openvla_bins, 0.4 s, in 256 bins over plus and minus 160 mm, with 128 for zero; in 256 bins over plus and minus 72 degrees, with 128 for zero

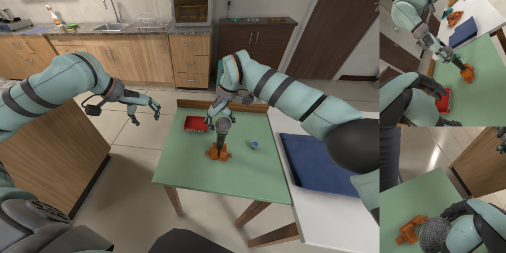R 119 -9 518, 46 61 65, -89 31 33, 66, tips 13 0 105, 18 78 105, 3 78 105. L -138 -22 457, 5 69 73, -91 34 -25, 48, tips 12 -9 104, 18 -69 105, 4 -70 105. Base. Camera 583, -5 -68 -73

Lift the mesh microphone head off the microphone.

128 128 128 129 141 142 138 128 137 128 128 118 128 128 117 128 128 128 128 128 128 128 153 128 128 128 128 128 128 128 128 128 128 128 128
